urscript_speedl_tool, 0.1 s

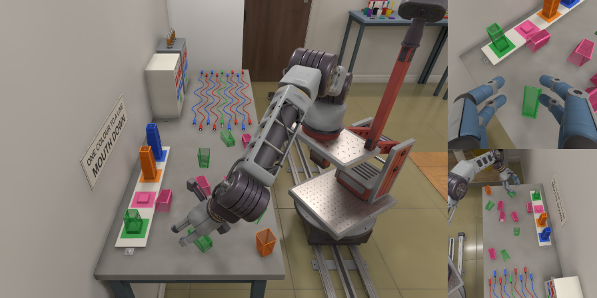R -86 597 457, -49 80 35, 62 4 78, 58, tips 18 -37 147, 18 37 147, -18 37 147, -18 -37 147. Base. Camera 680, 0 61 79, 100 0 0

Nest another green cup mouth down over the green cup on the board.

speedl(in_tool([-0.080, 0.043, -0.007, -0.41, -0.21, 0.33]), a=5)
rq_move(138)
set_thumb([0.000, 0.000, 0.000])
set_index([0.000, 0.000, 0.000])
set_middle([0.000, 0.000, 0.000])
set_ring([0.000, 0.000, 0.000])
set_base([0.000, 0.000, 0.00])
